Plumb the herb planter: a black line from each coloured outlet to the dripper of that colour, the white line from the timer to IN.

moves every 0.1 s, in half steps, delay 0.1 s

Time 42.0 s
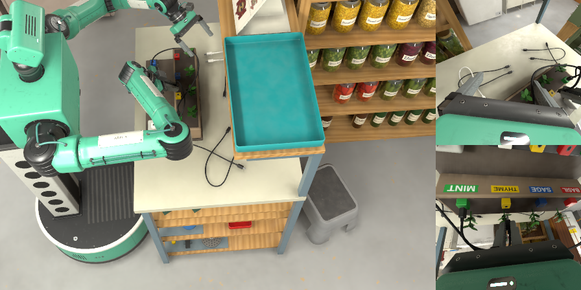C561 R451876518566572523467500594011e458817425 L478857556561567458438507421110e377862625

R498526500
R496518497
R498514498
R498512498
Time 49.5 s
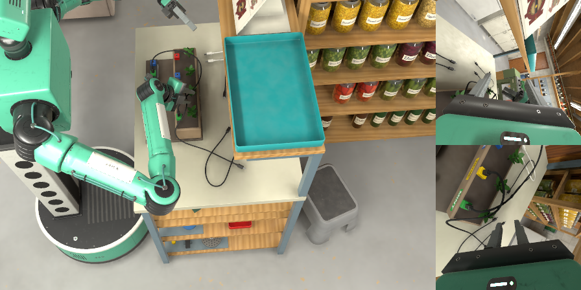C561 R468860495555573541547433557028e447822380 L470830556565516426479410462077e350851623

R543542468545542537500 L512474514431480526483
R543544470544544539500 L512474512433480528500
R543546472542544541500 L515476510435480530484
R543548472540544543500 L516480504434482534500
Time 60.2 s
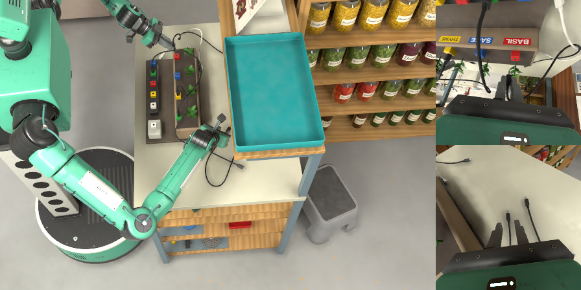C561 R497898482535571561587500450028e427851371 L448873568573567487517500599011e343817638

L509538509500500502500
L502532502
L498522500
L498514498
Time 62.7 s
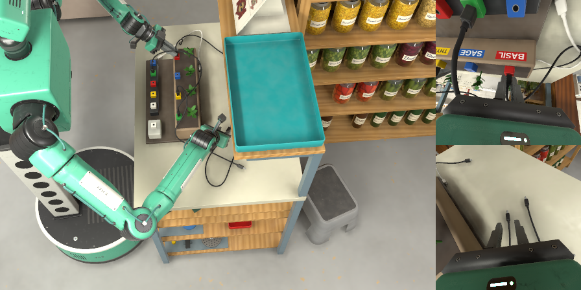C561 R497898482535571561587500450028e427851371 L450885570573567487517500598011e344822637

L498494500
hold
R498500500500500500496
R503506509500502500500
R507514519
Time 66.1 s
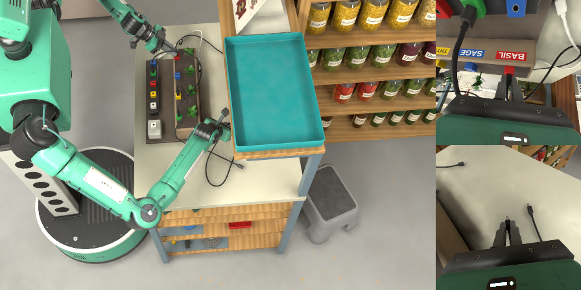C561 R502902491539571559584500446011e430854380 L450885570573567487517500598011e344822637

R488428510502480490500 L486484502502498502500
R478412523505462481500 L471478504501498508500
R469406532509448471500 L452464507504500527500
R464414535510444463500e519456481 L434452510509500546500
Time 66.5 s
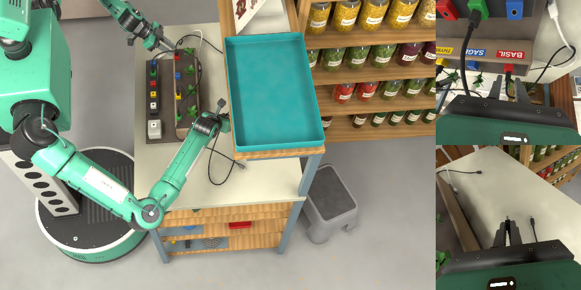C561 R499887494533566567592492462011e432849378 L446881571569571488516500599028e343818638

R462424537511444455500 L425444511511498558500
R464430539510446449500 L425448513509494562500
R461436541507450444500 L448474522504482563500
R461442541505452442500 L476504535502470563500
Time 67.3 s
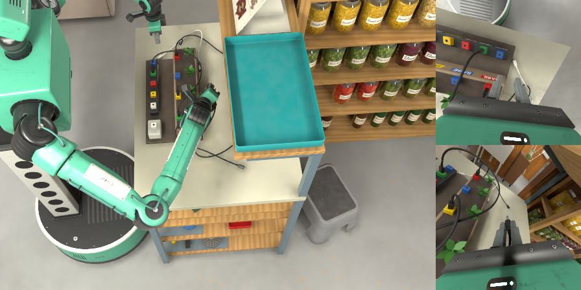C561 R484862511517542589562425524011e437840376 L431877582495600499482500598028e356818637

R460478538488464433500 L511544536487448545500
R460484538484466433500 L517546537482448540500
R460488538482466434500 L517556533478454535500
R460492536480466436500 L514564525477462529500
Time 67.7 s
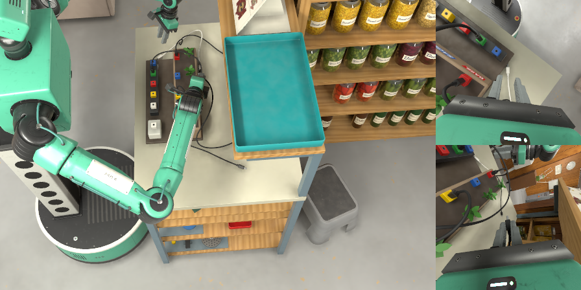C561 R476858520516543589512410541011e441837380 L433887590467592481447499585028e364826633

R460498534475466437500e531464535 L504556511485478516500
R459500532473466437500e530462539 L496542499
R459502532473466439500e530460543 L495520493
R459504530471466439500e531454549
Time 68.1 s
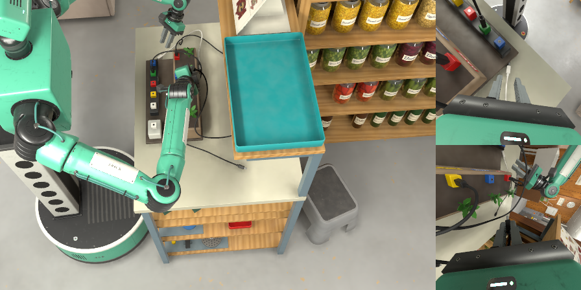C561 R468858528516551584460425553011e447830387 L434898592461586467436500577028e366832630

R459508532469464440500 L498498500
R458510534468462442500 L498498500
R456516536466462446500
R454522535466462448500
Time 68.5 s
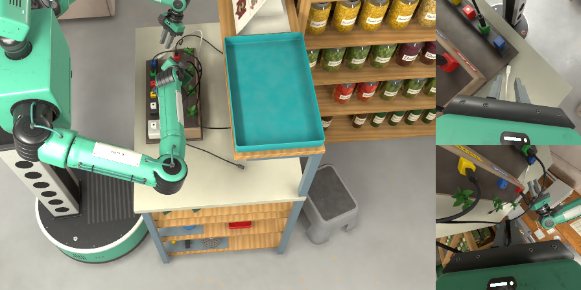C561 R459860535519562576421463549011e453820398 L434899592461586468436500577028e366832630

R454536535471466455500
R459550532477472466500
R473552520487484480500
R487544506
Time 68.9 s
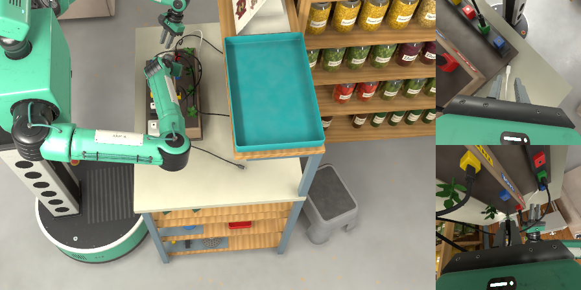C561 R450869543522570568405498533011e457813414 L434899592462587468436500577028e366832630

R494526497
hold
hold
hold
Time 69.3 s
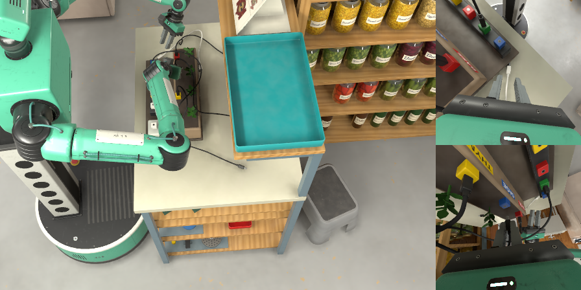C561 R450874543522570567405500532011e456817417 L434898592462587468436500577028e366832630

hold
hold
R502512498498500500500
R504526499496500501500
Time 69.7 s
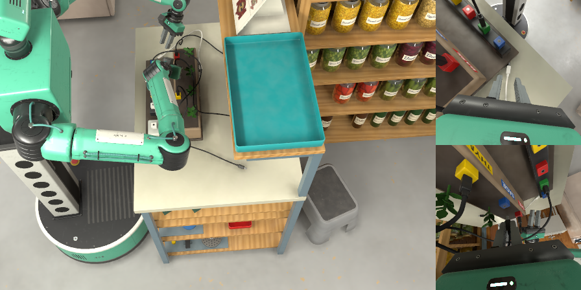C561 R450874543522570567405499532011e456817417 L434899592462587468436500577028e366832630

R502530498
R500522498
R498516498
R498512498
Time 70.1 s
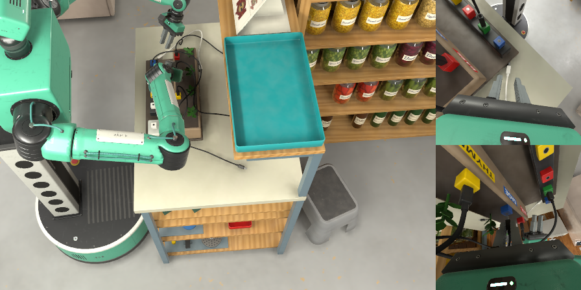C561 R450880543522572566405499532011e455819418 L434899592462587468436500577028e366832630

R498512498
R498512498
hold
hold
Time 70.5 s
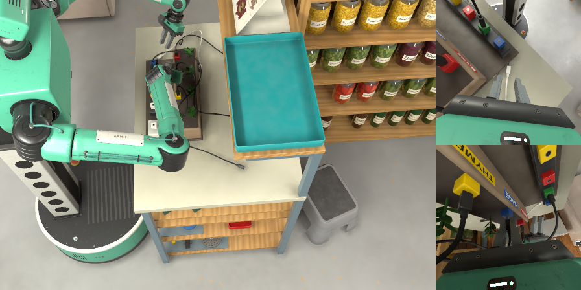C561 R450882543522571567405500532011e455821418 L434898592462587468436500577028e366832630

R498508498
hold
hold
R498512500496500501500
R498518500491500503500
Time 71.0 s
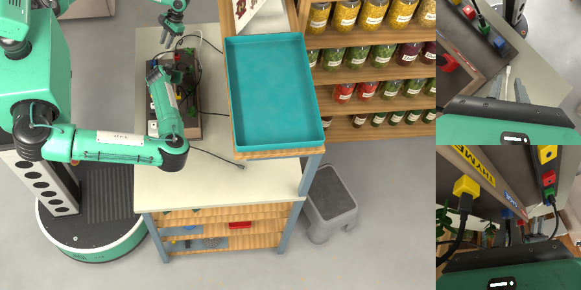C561 R450882543522571567405500532011e455821418 L434899592462587468436500577028e366832630

R500528502487500504500
R500534502485500506500
R500534500493500503500
R498532498504500499500
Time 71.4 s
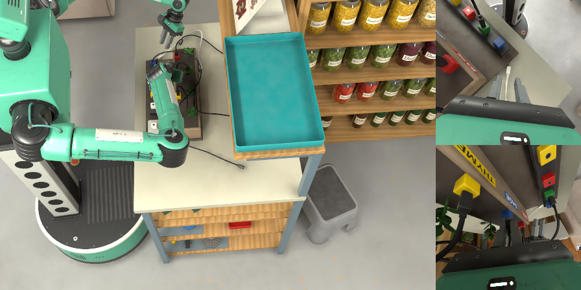C561 R450883544521575563405500532011e455818421 L434898592462587468436500577028e366832630

R498530498510500498500
R499524496510500498500
R498516498502500500500
R498508498493500503500
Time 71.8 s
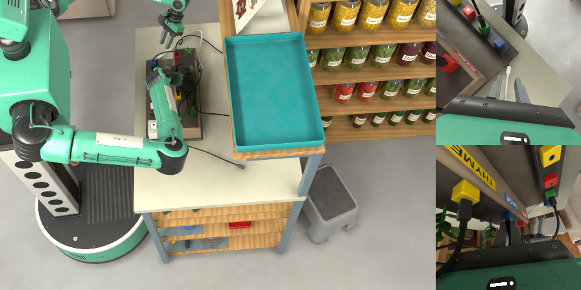C561 R450884543523568569405500532011e454825416 L434898592462587468436500577028e367832630

R498500500
R498496500
R498494500
hold
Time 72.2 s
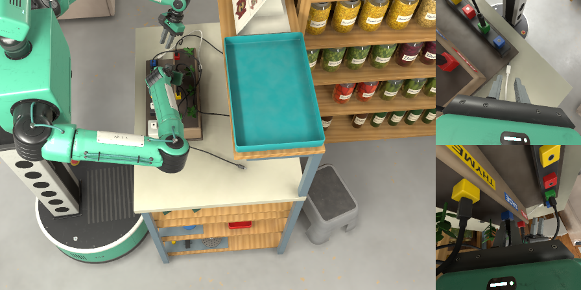C561 R450884543522571567405500532011e454823417 L434899592462587468436500577028e366832630

hold
hold
L491506493500500500493
L484516487500502500500
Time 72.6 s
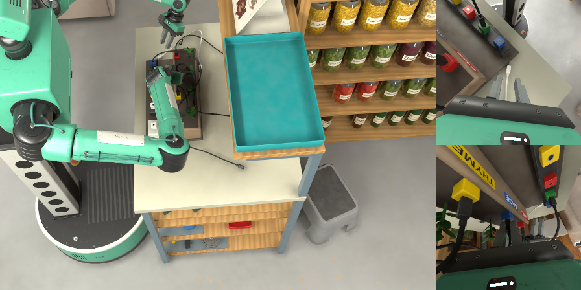C561 R450884543522571567405500532011e454822418 L434899592462587468436500577028e366832630

L476530482500504500500
L473542480500506500500
L476548482
L486544488e505514493
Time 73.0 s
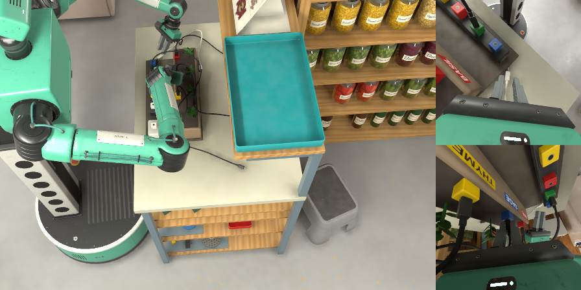C561 R450884543522571567405500532011e455822418 L430906589460586469438500579021e365834630

L493534495
L498522498
hold
L496514497
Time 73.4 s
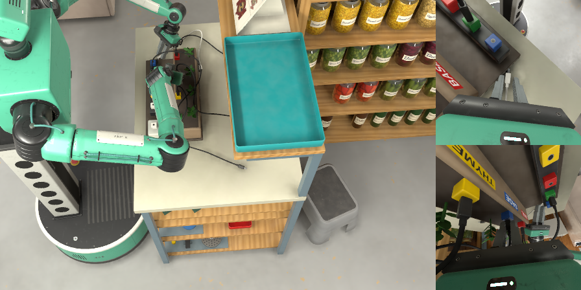C561 R450884543522571567405500532011e455822418 L429911588460586468439501579020e365836629

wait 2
L496508497
L496504497
L496502497
hold
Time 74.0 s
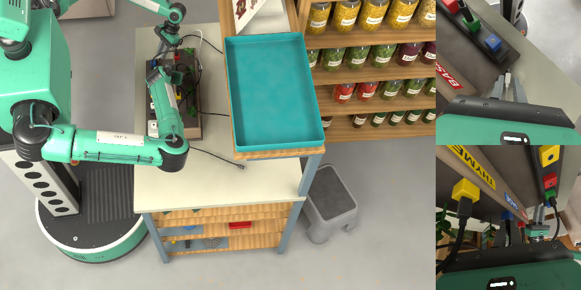C561 R450884543522571567405500532011e455822418 L429911588460586468439501579020e365836629

hold
L498500498502500500480
L498498498
hold
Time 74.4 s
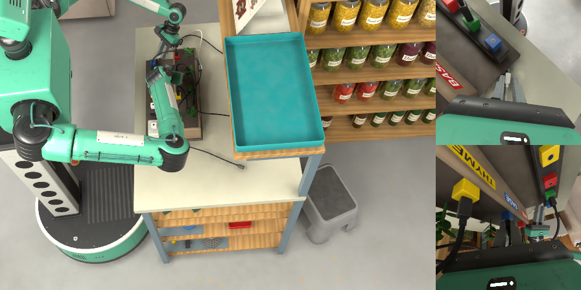C561 R450884543522571567405500532011e455822418 L429911588460586469439500579017e365836629

L496494497
L496484497
L498470498
L498458498
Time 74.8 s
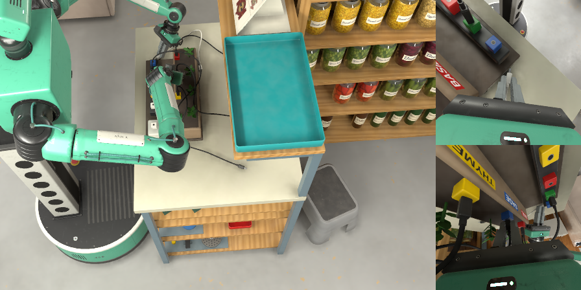C561 R450884543522571567405500532011e455822418 L429909588460586469439500579011e365835629

L498454500
L498468500
hold
hold
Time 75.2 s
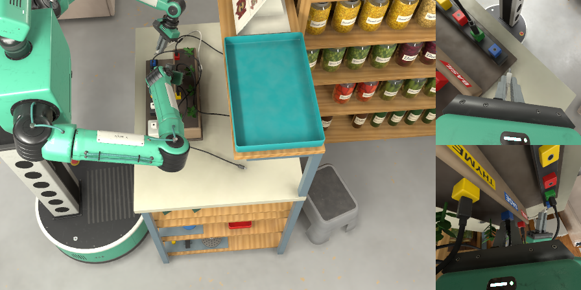C561 R450884543522571567405500532011e455822418 L429902588460586469438500579011e364832631

hold
hold
R498494498502500500517 L498480500
R497492495 L501460506500502498500
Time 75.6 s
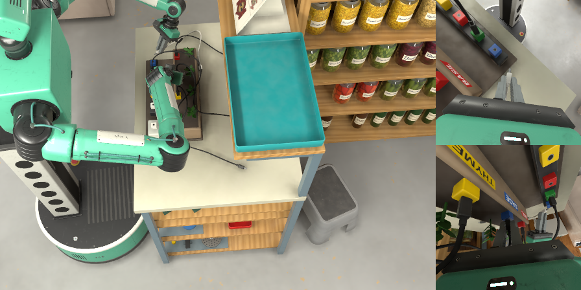C561 R450884543522571567405500532011e455822418 L429902588460586469438500579011e364832631

R495486483 L510436530499502494500
R490472470 L520420554494502487500
R482446449 L536416566487502470500
R475424429502502500500 L550424567483504455500
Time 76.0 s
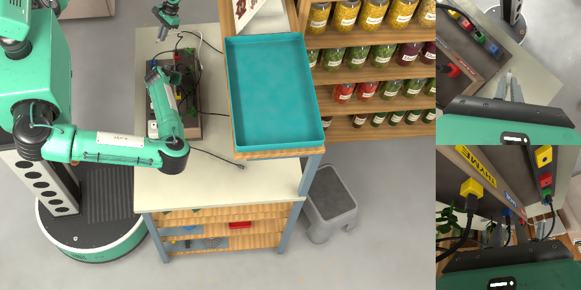C561 R449879540522571567405499532028e455820415 L432888596466588467440507580011e361827633

R474412423503502505500 L573442552482506447500
R478416432506504513500 L596460533483508441500
R498438459517510535500 L611480517485508437500e509510495
R516456488528518553500 L614490506488506435500e511520492
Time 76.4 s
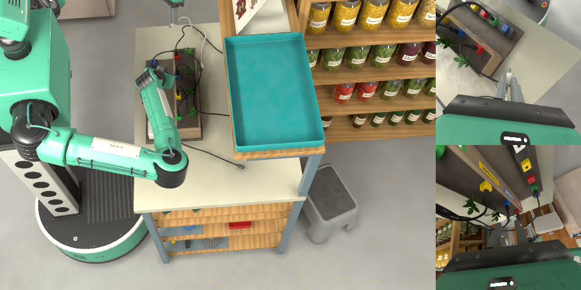C561 R444862525519569569406492534028e456811399 L449877606500590455454540579011e356821636

R528460502535522562500 L614498497492506434500e512530488
R534454503539524561500 L612502493497504431500e515542484
R538450500539526559500 L611502491499502431500e515548480
R543450497537528558500 L611502489501500431500
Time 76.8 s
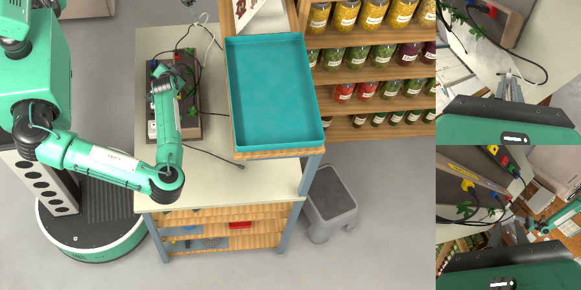C561 R451853526504555584427445540028e452814388 L473877606539578450482559578011e358826634

R548456491535530560500 L613500489505498432500
R547466487533530562500e482528473 L615502488508496434500
R541478482529526563500 L616500482510494439500
R538488476527524563500 L616498469511494445500
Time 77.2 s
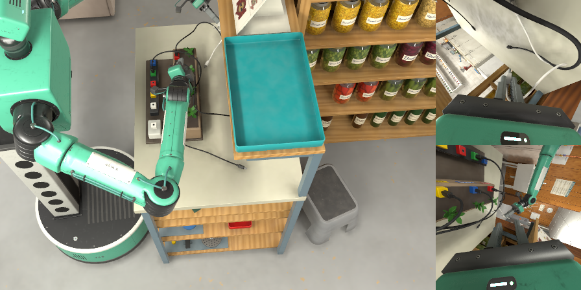C561 R461845524503534594468411533028e448820381 L497878605570553453510558581011e364840627

R529500468526522565500 L611496448508494459500
R523508459526520567500 L604492427506494475500e588538431
R516512448528520567500 L589484407502496486500e584514444
R514512437530520565500 L574480390
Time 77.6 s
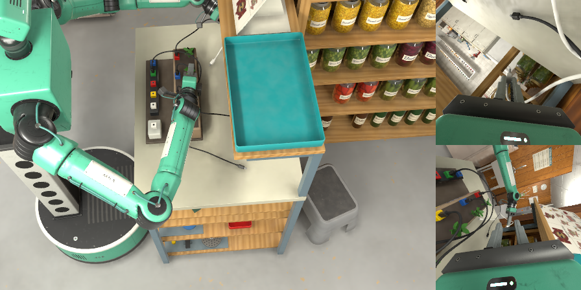C561 R468845517505518598519403517028e441831374 L520877594584535458522550584011e379853613

R513508427535522560500 L555476379
R515502417538526555500 L542474375
R518492412541532551500 L536472374500502500500
R520480408540538545500 L534472374
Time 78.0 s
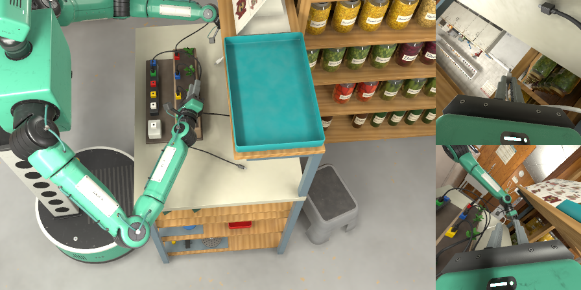C561 R472847501519498598558420487028e422852365 L532873570584534458522550584011e392852605

R525474405539544538500 L533472376e560490453
R527468403537548536500 L533472376
R526470401535550534500 L533472376
R524472396532552531500 L532474375
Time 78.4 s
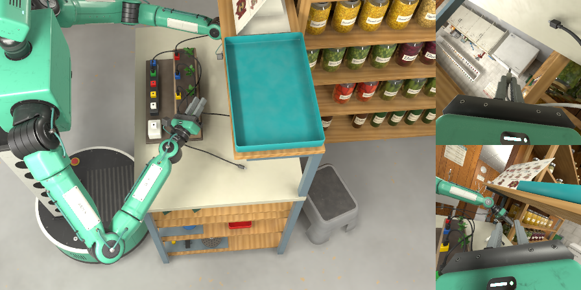C561 R478842480552483584567448448028e401863358 L540867544584534458522550584011e403851596

R521480392527554533500 L529478377
R516488387525556532500e448504480 L525480376
R512500384521556532500e450504482 L520484374
R506510382517556533500e460498482 L514490373
